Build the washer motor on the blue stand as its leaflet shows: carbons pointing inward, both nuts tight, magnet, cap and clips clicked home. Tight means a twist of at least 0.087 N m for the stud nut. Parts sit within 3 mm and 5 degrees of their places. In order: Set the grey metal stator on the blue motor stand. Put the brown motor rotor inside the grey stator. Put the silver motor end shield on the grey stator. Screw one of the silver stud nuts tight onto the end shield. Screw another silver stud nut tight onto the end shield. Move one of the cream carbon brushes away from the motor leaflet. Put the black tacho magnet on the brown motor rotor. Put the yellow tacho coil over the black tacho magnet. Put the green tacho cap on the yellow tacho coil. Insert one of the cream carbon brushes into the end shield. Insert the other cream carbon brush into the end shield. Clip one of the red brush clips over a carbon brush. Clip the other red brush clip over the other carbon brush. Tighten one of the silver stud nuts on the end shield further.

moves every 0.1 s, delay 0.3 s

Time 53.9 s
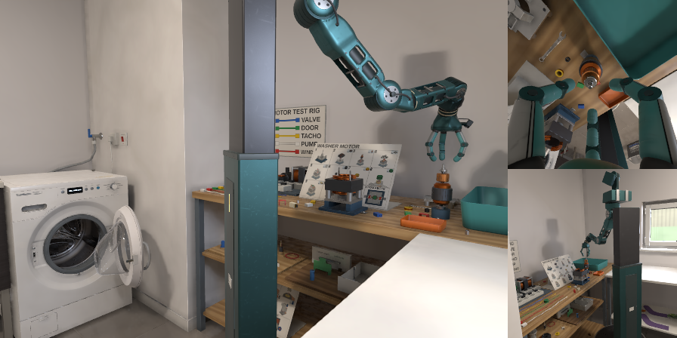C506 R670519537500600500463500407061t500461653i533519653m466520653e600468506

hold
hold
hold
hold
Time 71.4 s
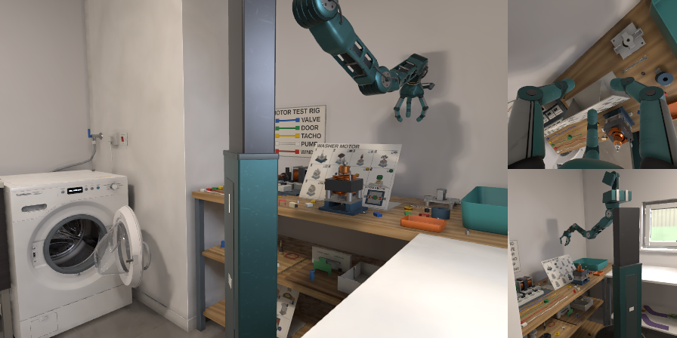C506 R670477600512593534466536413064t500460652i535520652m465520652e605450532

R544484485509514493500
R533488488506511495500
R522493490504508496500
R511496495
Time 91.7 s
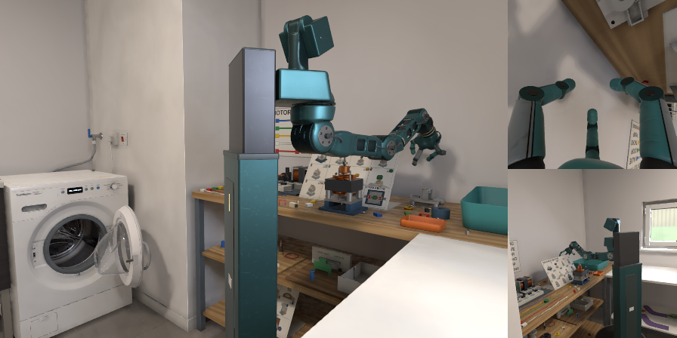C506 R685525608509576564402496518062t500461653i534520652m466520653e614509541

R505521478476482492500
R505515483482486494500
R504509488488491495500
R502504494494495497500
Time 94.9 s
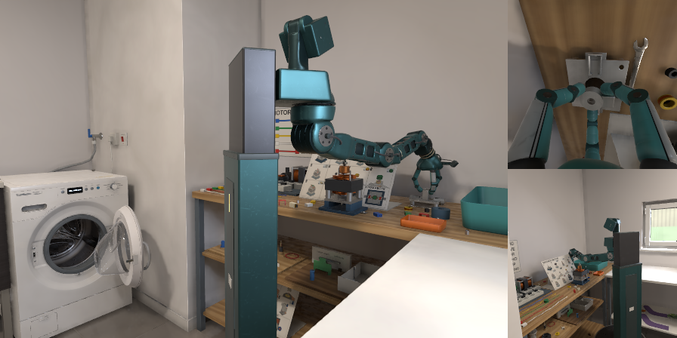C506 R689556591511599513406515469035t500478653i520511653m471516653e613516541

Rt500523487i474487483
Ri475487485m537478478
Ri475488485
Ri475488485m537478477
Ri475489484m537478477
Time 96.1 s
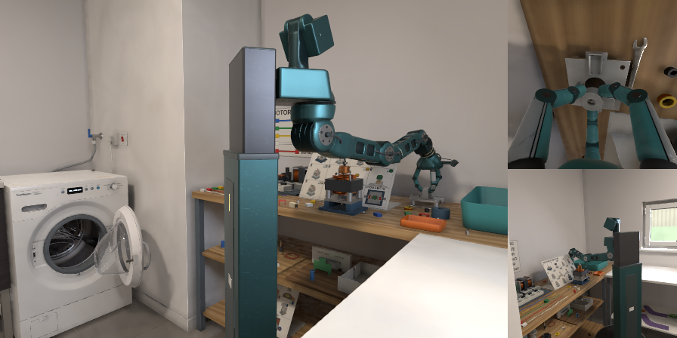C506 R688555591511599513406514469030t500480651i517510650m473515653e613515541

R500474499t499522488i475491485m537477476e500479500
R499478499t499521488i475492485m537477476e500481500
R499480500t499521488i475492485m537477476e500481500
R499481500t499521488i475492486m537477476e500482500
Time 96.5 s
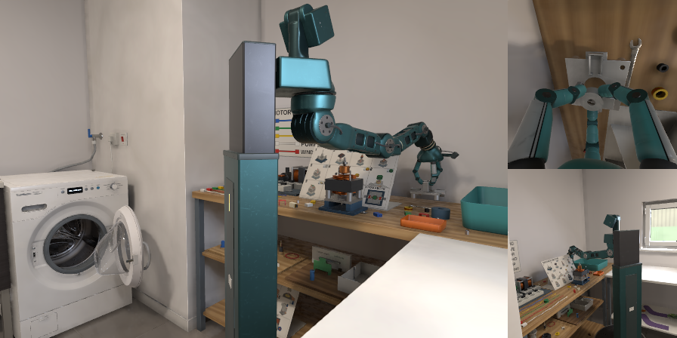C506 R689546591511599513406515469030t500480651i517510650m474515653e613508541

R500481500t499521489i475492486m537477476e500482500
R500483500t499521489i475493486m537477476e499484499
R500484500t499521489i475493486m537477476e499485499
R499485499t499521489i475493486m537477476e500486500
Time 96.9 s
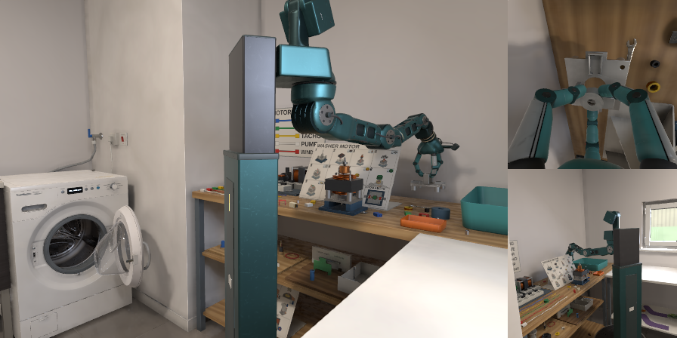C506 R688538591511599513406515469030t500480651i517510650m473515653e613500541

R499483499t499521489i475493487m537477476e500484499
R500479500t499520489i475494487m537477476e499480499
R500479500t498520489i475494487m537477476e500480499
R500480500t498520490i475494487m537477476e499481499
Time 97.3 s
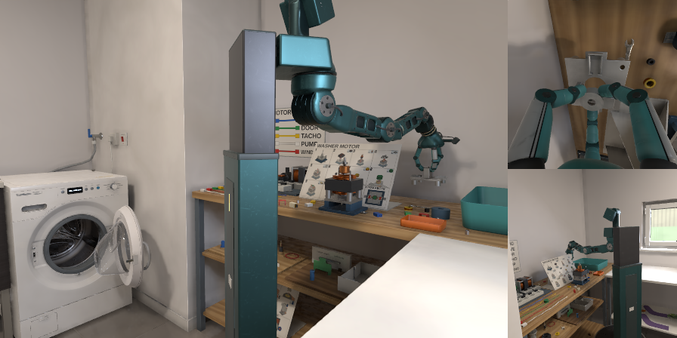C506 R688532591511599513406515469030t500480651i517510650m473515653e613493541

R499482499t498520489i475495487m537477475e500483500
R499480500t498520489i475495487m537477475e500482500
R499481500t498520489i475495487m537477475e499482500
R500479500t498520489i476495487m537477475e499480499
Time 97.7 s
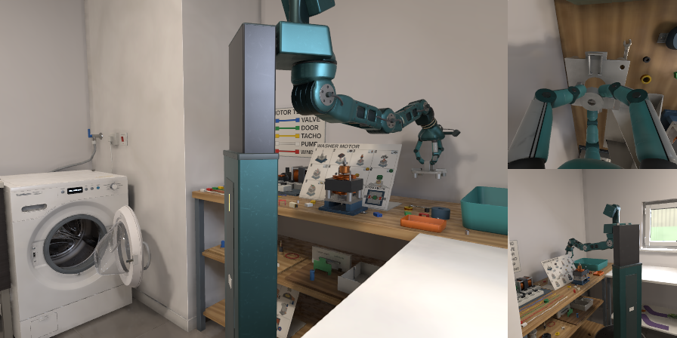C506 R689524591511599513406515469030t500480651i517510650m474515653e613485541

R500479499t498520490i476496488m537477476e500480499
R500480499t498520490i476496488m537477475e500481499
R499480499t498520490i476496488m537476475e500482500
R499481500t498519490i476497488m537476475e500482500
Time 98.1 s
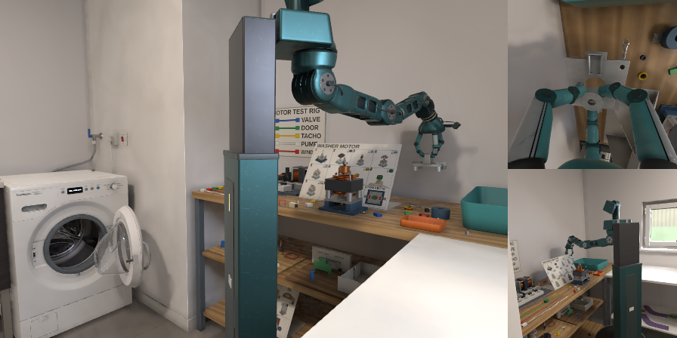C506 R688517591511599513406515468030t500480651i517510650m474515653e613478541

R500479500t498520490i476497488m537476475e499481499
R500480500t498519490i476497489m537476475e499481499
R500479499t498519490i476498489m537476475e500481500
R499481499t498519490i476498489m537476475e500483500
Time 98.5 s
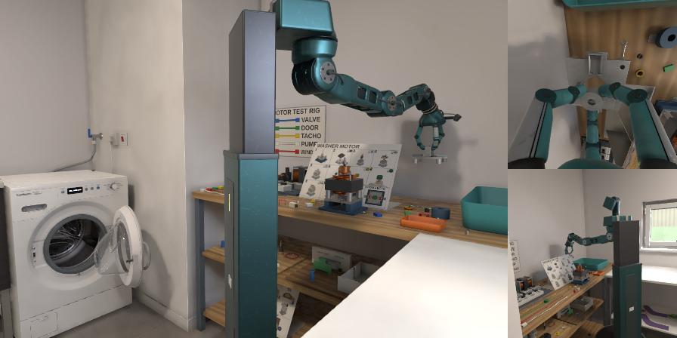C506 R688509591511599513406515469030t500480651i517510650m474515653e613470541

R499482500t498519490i476498489m537476475e499483499
R500480500t498519490i476498489m537476475e499480499
R500479500t498519490i476499489m537476474e500479500
R500480499t498519490i476499489m537476474e500482499
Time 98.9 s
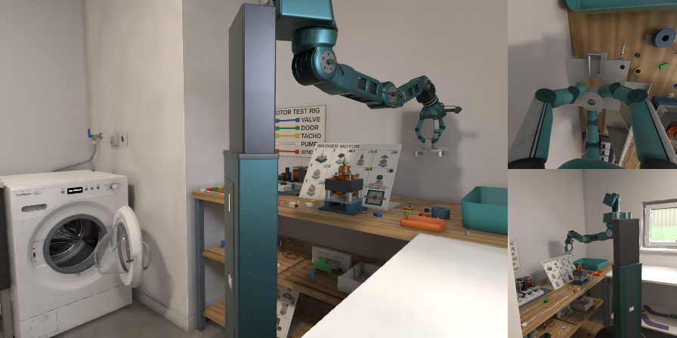C506 R688501591511599513406515469030t500480651i517510650m474515653e613463541

R499483499t498519490i476499489m537476474e500485500
R499484500t498519490i476499489m537476474e500485500
R499483500t498519490i476500489m537476474e500484500
R500482500t498519490i476500489m537476474e499483499
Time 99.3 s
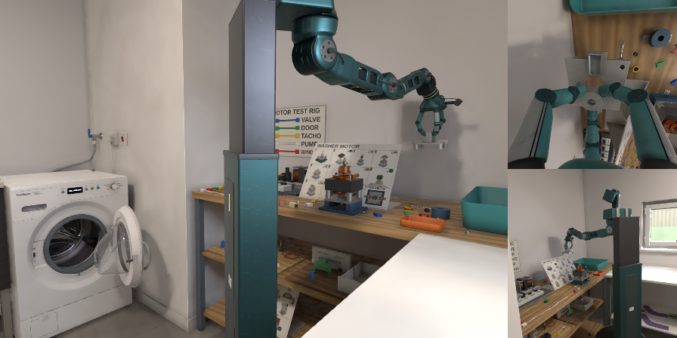C506 R689494591511599513406515469030t500480651i517510650m474515653e613455541

R500481499t498519490i476500489m537476474e499482500
R499479499t498518490i476501489m537475474e500481500
R499479499t498518490i476501489m537475474e500481500
R499480500t498518490i476501489m537475474e500481500
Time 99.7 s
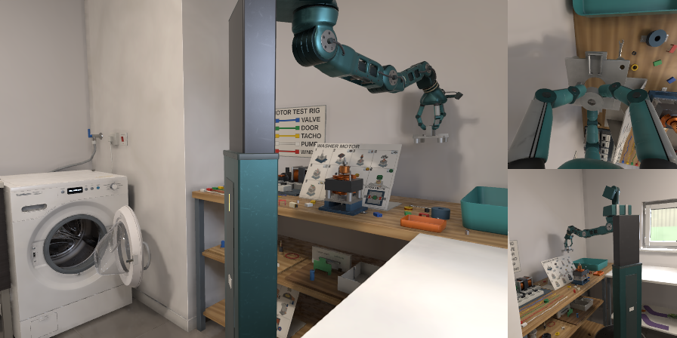C506 R689488591511599513406515468030t500480651i517510650m474515653e613449541

R500481500t498518491i476501489m537475474e500481500
R500482500t498518491i476501489m537475474e499482500
R500481499t498518491i476501489m537475474e500482500
R499481499t498518491i476501490m537475474e500483500
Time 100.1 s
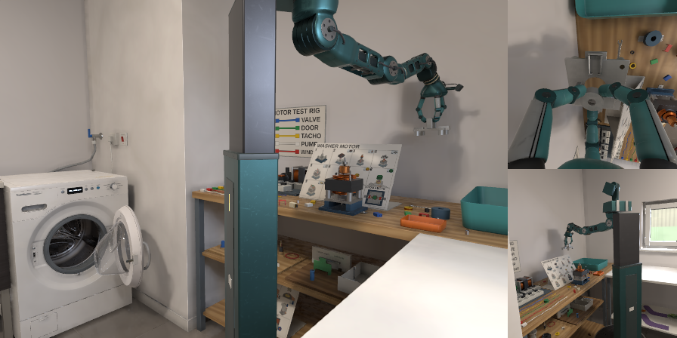C506 R688480591511599513406515469030t500480651i517510650m474515653e613441541

R499482499t498518491i476501490m537475474e500483500
R499486500t498518491i476501490m537475474e499485499
R500490500t498518491i476501490m537475474e499488499
Rt498518491i476501490m537475474e499494500
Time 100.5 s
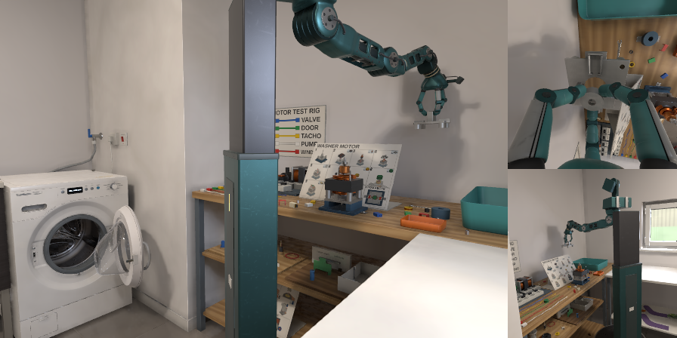C506 R689473591511599513406515469030t500481651i517510650m474515653e613434541

Rt498518491i476501490m537475474
Rt498518491i476501490m537475474
Rt498518491i476501490m537475474
Rt498518491i476501489m537475473
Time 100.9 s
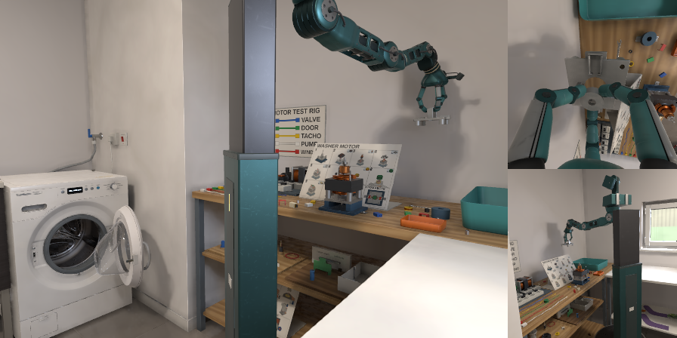C506 R688470591511599513406515469030t500481651i517510650m474515653e613429541

Rt498518491i476501489m537475473
R492497502t498518491i476501490m537475473
R482498505499500501500t498518491i476501490m537475473
R469499508498500501500t498518491i476501490m537475473
R458499509497500501500t498518491i476501490m537475473
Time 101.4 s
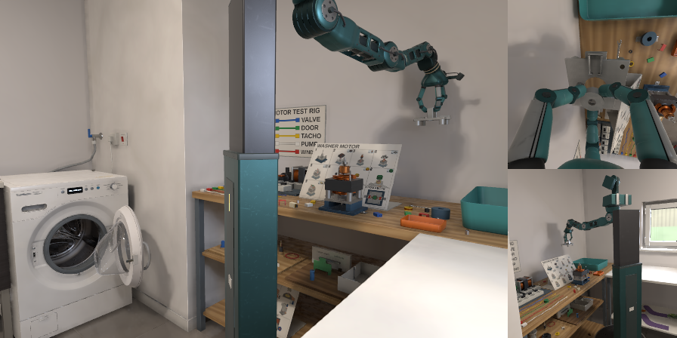C506 R688470591511599513406515469030t500481651i518510650m474515653e613429541

R447502507497501502500t498518491i476501490m537475473
R439504503t498518491i476501490m537475473
R435508499498501502500t498518491i476501490m537475473
R436512495499501502500t498518491i476501490m537475473
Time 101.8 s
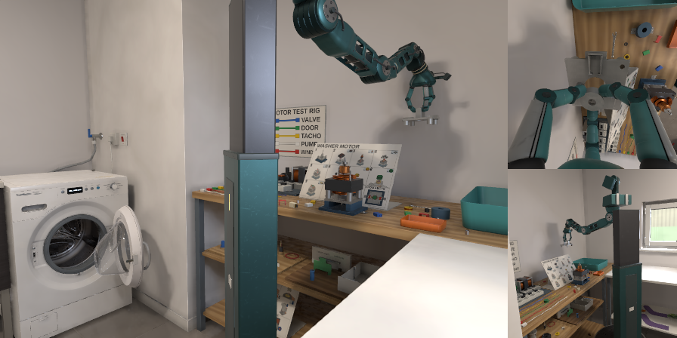C506 R675470594510599510406513468030t500481651i518510650m474515653e607440544

R437515492t498518491i476501490m537475473
R438517489500500502500t498518491i476501490m537475473
R439517486t498518491i476501490m537475473
R439518483500501502500t498518491i476501490m537475473
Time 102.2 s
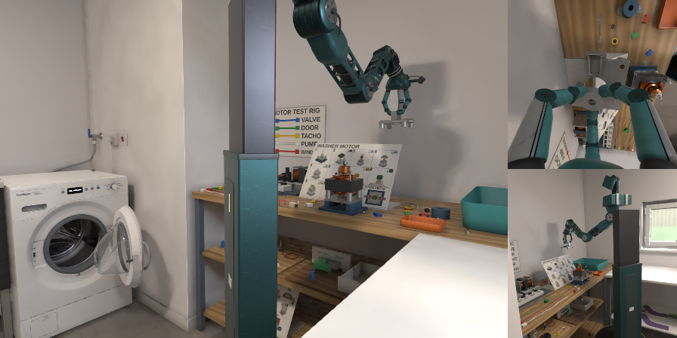C506 R649474593509599509405512470030t500481651i518510650m474515653e594458545

R441519479501501502500t498518491i476501490m537475473
R442519476t498518491i476501490m537475473
R444520472501499501500t498518491i476501490m537475473
R446522470501499500500t498518491i476501490m537475473
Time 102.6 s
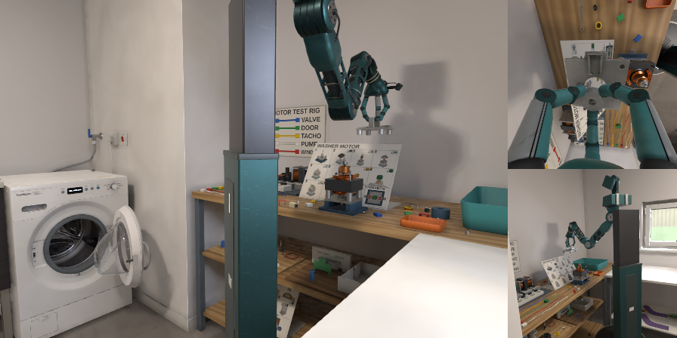C506 R624481587508599510405511471030t500481651i518510650m474515653e579473541

R450527468500498498500t498518491i476501490m537475473
R455532468500498497500t498518491i476501490m537475473
R469536475500498498500t498518491i476501490m537475472
R485537486t498518491i476501490m537474472
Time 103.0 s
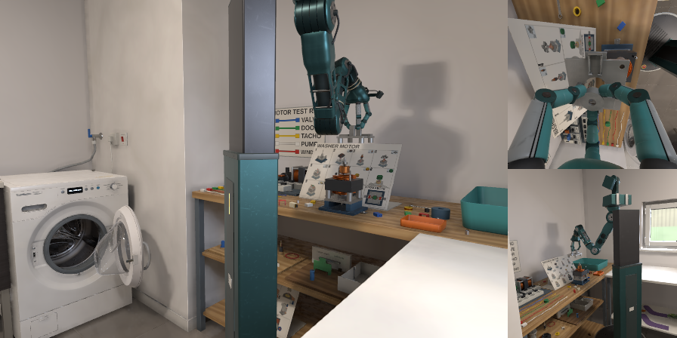C506 R602490576509599513405512470030t500481651i518510650m474515653e564487530

R496532496t498517491i476501490m537474472
R499526500t498517492i476501490m537475473
R500517501t498517492i476501490m537475473
R500509500t498517492i476501490m537475473
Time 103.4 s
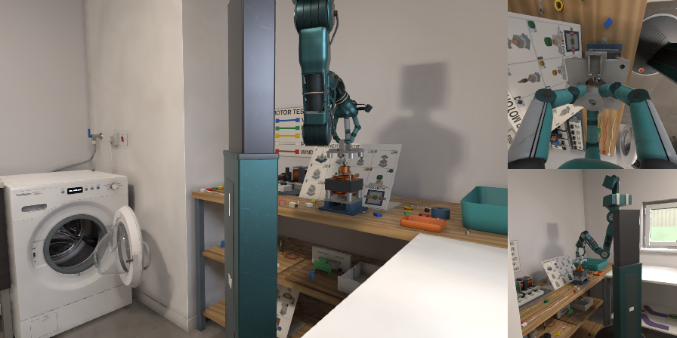C506 R591505567512598513406515468030t500481651i518510650m474515653e551496511

Rt498517491i476501490m537474472
Rt498517491i476501490m537474472
R500499499t498517491i476501490m537474472
Rt498517491i476501490m537474472
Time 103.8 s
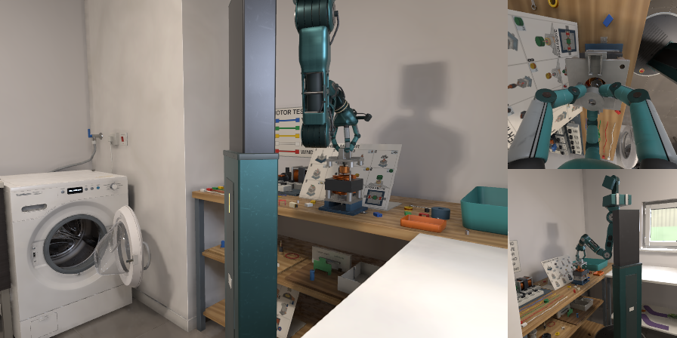C506 R591511567511599513406515468030t500481651i518510650m474515653e549497505

Rt498517491i476501490m537474472
Rt498517491i476501490m537474472
Rt498517491i476501490m537474472
Rt498517491i476501490m537474472
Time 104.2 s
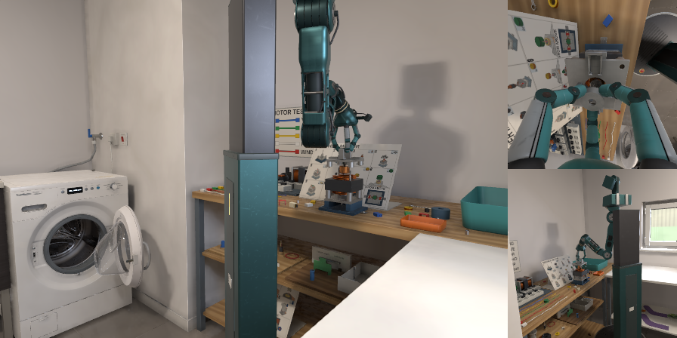C506 R591512567511599513406515468030t500481651i518510650m474515653e549497505

Rt498517491i476501490m537474472
Rt498517491i476501490m537474472
Rt498517491i476501490m537474472
Rt498517491i476501490m537474472
R500501500501500501500t498517492i476501490m537474472
R500505500501501503500t498517492i476501490m537474472
R500506499501501503500t498517492i476501490m537474472
R500505500t498517491i476501490m537474472
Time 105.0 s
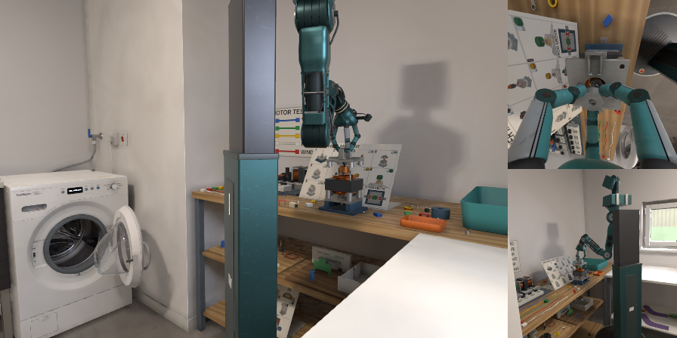C506 R591512567511599513406515468030t500481651i518510650m474515653e549497505

R500504500t498517491i476501490m537474472
R500504500t498517491i476501490m537474472
R500504499t498517491i476501490m537474472
R500505499t498517491i476501490m537474472
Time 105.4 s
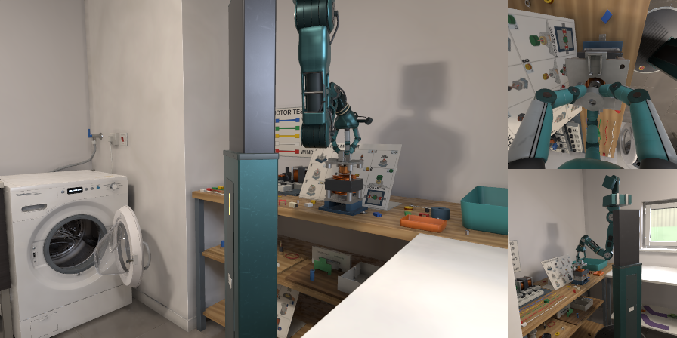C506 R591514567508599514406512469030t500481651i518510650m474515653e549497504

Rt498517491i476501490m537474472
R500501500t498517492i476501490m537474472
Rt498517492i476501490m537474472
Rt498517491i476501490m537474472
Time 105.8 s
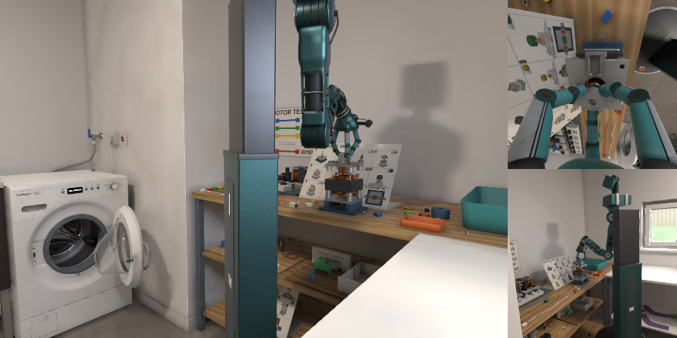C506 R591517567508599514406512469030t500481651i518510650m474515653e548497503

Rt498517491i476501490m537474472
R499503499t498517491i476501490m537474472
R499508499t498517491i476501490m537474472
R500511500t498517492i476501490m537474472
R500511500t498517492i476501490m537474472
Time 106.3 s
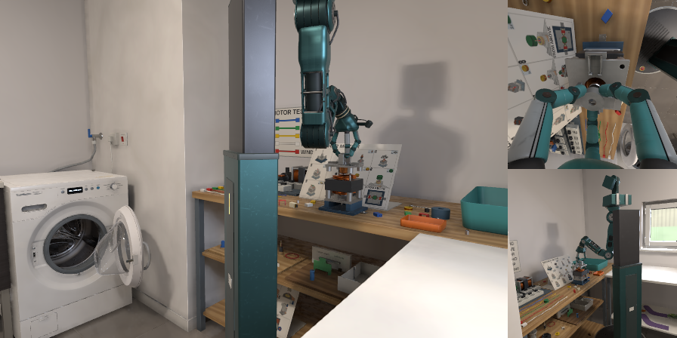C506 R591517567508599514406512469030t500481651i518510650m474515653e548497502

R500510500t498517491i476501490m537475472
R500507500t498517491i476501490m537475472
R500506500t498517491i476501490m537475472
R500506499t498517491i476501490m537475472
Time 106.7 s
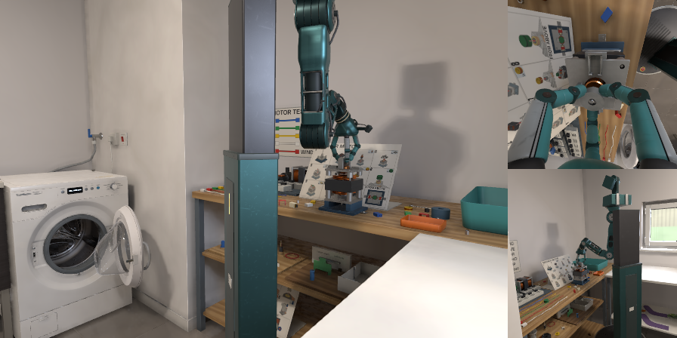C506 R591522567508599514406512469030t500481651i518510650m474515653e547498500

R499504499t498517491i476501490m537475472
Rt498517491i476501490m537475472
Rt498517491i476501490m537475472
Rt498517491i476501490m537475472
